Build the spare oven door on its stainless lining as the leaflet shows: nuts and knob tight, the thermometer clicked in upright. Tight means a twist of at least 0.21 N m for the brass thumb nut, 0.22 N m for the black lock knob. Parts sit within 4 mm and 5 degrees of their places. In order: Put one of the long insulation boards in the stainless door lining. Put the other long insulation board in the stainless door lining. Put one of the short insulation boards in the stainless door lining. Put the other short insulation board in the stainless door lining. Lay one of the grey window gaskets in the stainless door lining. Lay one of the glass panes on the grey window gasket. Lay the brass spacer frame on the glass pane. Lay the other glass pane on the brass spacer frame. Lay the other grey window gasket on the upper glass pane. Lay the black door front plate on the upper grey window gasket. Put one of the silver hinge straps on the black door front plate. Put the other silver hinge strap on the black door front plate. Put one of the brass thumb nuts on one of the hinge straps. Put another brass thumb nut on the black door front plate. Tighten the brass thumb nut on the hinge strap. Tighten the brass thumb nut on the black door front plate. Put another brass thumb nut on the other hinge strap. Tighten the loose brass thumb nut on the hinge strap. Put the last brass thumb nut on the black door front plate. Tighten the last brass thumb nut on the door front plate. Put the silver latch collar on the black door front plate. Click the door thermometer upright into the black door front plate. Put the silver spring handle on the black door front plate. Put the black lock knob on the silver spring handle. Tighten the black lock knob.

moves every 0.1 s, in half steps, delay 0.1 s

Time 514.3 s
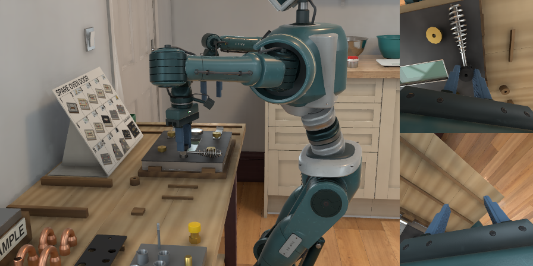C516 R508610751500600499572501569070e579563773 L485620625502600500441501419027e480547553

L494502500501606502514
L494502500501524502509
L494502502501436502500
L500500500501388502500e501500497
L502500499501378502500
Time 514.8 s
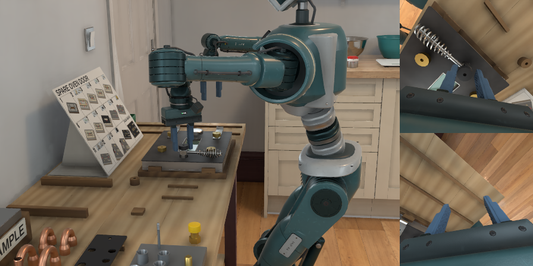C516 R507610751500600500572501569070e579563773 L484621625501600500412501452036e480547553

L500500500502378499500
L500500500502378499500e501500497
L500500500500378500500
L501500502500376500500
L500500500500376500500e500502500
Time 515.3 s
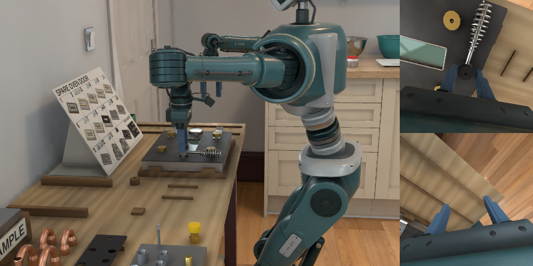C516 R508610751500600500572501569070e579563773 L484620625501600501503501400036e480547552

L499500498501378502500
L500500500501378502500
L500500500502378499500e501500497
L498500501502378499500
L500500500500378500500
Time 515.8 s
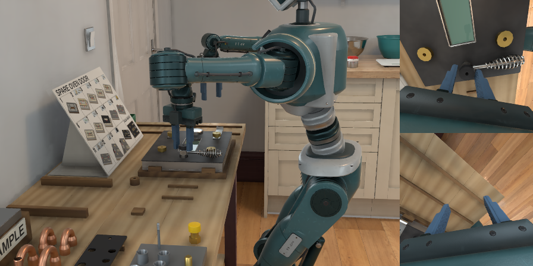C516 R508610751500600500572501569070e579563773 L484621625500600501591501458036e481548552

L500500500500378500500e498500501
L500500500502378499500
L500500500502378499500
L500500500500378500500e498500501
L500500500500378500500
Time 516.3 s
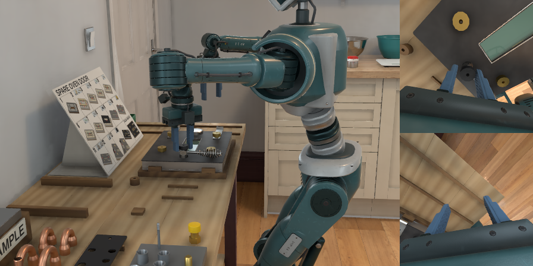C516 R508610751500600500572501569070e579563773 L484620625499600500579500561036e480548552

L500500500500378500500
L500500500502376499500e500502500
L500500500503378501500
L500500500501378502500
L502500499500378500500e499502498
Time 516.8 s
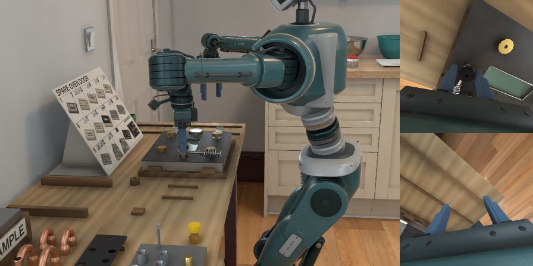C516 R508610751500600500572501569070e579563773 L484620625499600499481500598036e480549552

L500500500502378499500
L500500500502386499500
L500500500500426500500
hold
L501500502500496500500
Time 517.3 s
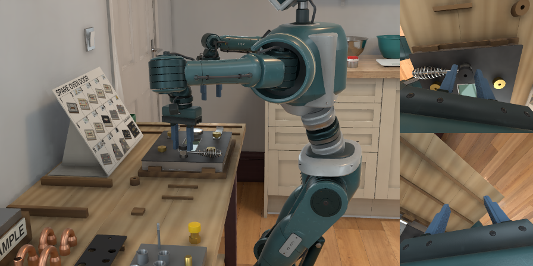C516 R508610751500600500572501569070e579563773 L484621625501600499410501543036e480550552

hold
L500500500500508500482e500492500
L500500500500546500500e500492500
L500500500500588500500
L498500501500612500500
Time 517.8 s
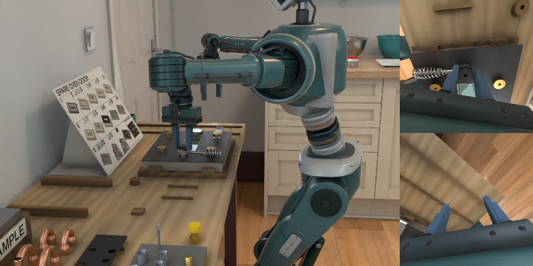C516 R508610751500600500572501569070e579563773 L484621625501600499413501549028e480549553

L497500499500616500500e502494499
L497500499500616500500
L499500498498616501500
L499500498498616501500
L499500498498616501500e500494500
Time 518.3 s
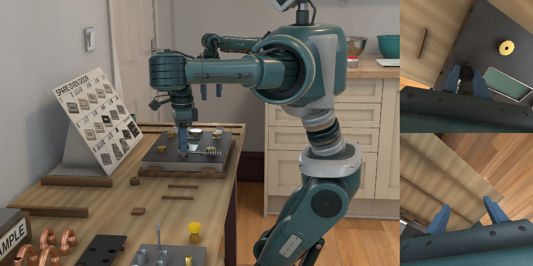C516 R508610751500600499572501569070e579564773 L484621625500600500497500600027e480549552

L499500496498616501500
L499500496498616501500
L499500496498616501500e500496500
L498500494499616503500
L498500494499616503500
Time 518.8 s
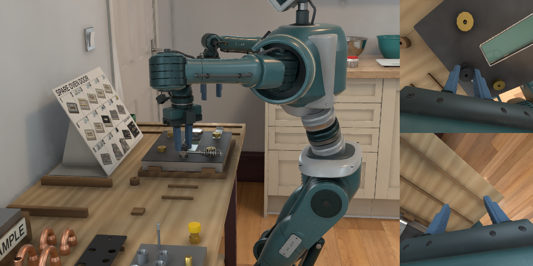C516 R508610751500600499572501569070e579563773 L484621626500600501585500553027e480548552

L496500495499616503500e502494499
L496500495497616503500
L496500495497612503500
L494500496499600503500
L494498496499586503500
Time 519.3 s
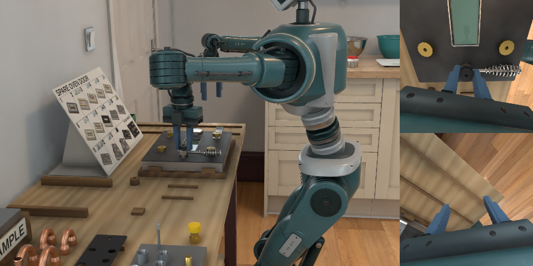C516 R508610751500600499572501569070e579563773 L485621626501600501589500454027e480548552

L494498496499578503500e501492497
L494498496499578503500
L494498496499578503500
L492498496499578503500
L492498496499578503500
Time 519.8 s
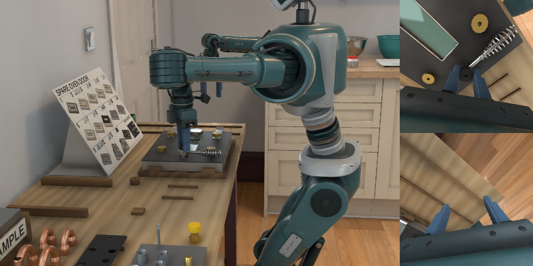C516 R508610751500600499572501569070e579563773 L485621626502600501535500406027e480547552

L492498496499576503500e501492502
L500500500500482500500
hold
hold
hold
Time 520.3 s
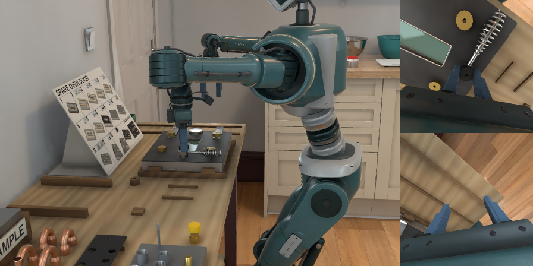C516 R508610751500600500572501569070e579563773 L484621625502600501513500401027e480547553

hold
L502500499500524500500
L502500499500550500500
L502500499499566498500
L502500499499570498500
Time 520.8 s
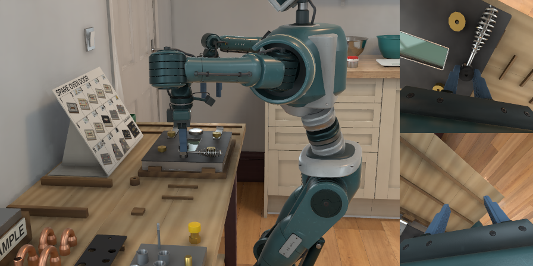C516 R508610751500600500572501569070e579563773 L484621625502600500494500400027e480547553

L502500499500572500500
L500500500500570500500e498494501
L500500500500570500500
L498500501500564500500
L500500500500542500500
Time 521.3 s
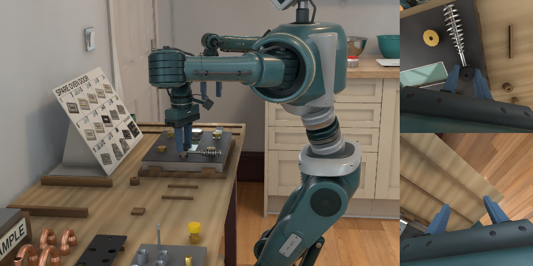C516 R508610751500600500572501569070e579563773 L485621625502600499438500422029e480547553

hold
hold
L500500500500500500500
L501500502500500500515
L501500502500500500509
hold
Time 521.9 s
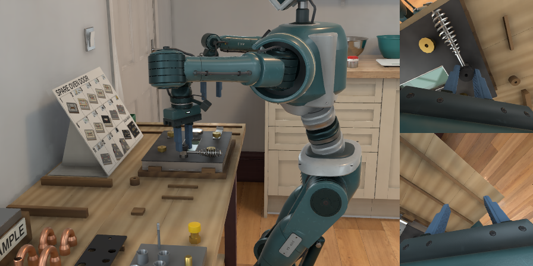C516 R508610751500600500572501569070e579563773 L485621625502600499429500430030e480547553

hold
L499496498
L499478498499500503500
L500458494499498503500
L498454471499490503500
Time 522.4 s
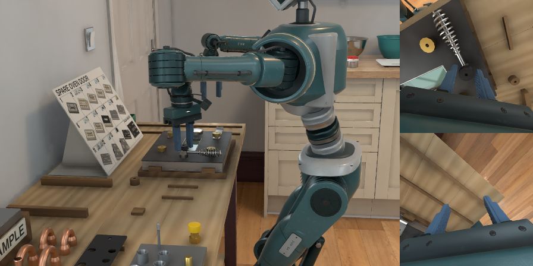C516 R508610751500600500572501569070e579563773 L485619625501600499429500430037e480547553

L496464442500478500500
L494476406500466500500
L493484384500458500533
L493488371500454500500
L492488369500452500500
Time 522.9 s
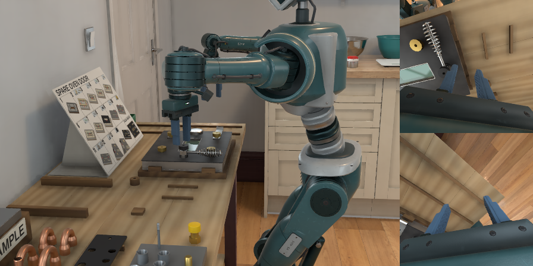C516 R508610751500600499572501569070e579563773 L483610607501600499446499416038e493547534

L492488369498452501500
L492490369498452501500
L493492371500454500500e622548455
L493496377499456498500e604548470
L494508405497466499500
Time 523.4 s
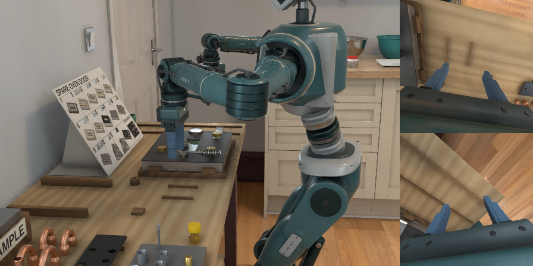C516 R508610751500600499572501569070e579563773 L482607574501600500486500401070e526558514

L497518437497478499500
L498514469498490501500
L498506488498496501500
hold
hold
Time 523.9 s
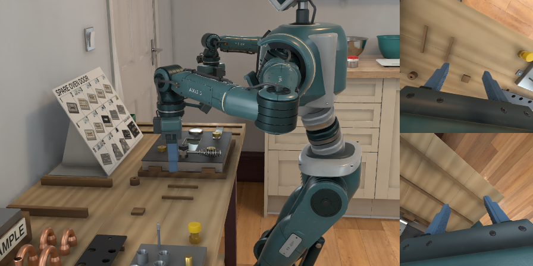C516 R508610751500600499572501569070e579563773 L481610559501600499504499400070e538563512

hold
hold
hold
hold
hold
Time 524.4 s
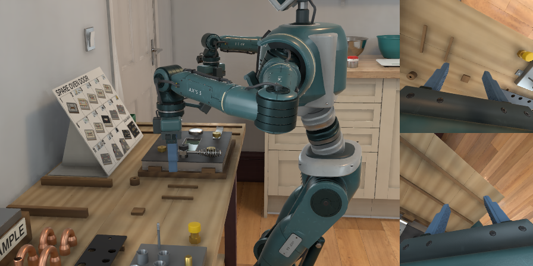C516 R508610751500600500572501569070e579563773 L481610559501600499504499400070e537563512

hold
hold
hold
hold
hold
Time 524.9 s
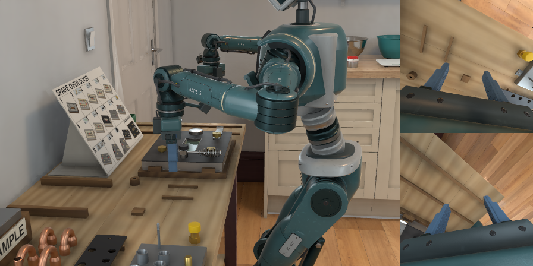C516 R508610751500600500572501569070e579563773 L481610559501600499504499400070e537563512

done
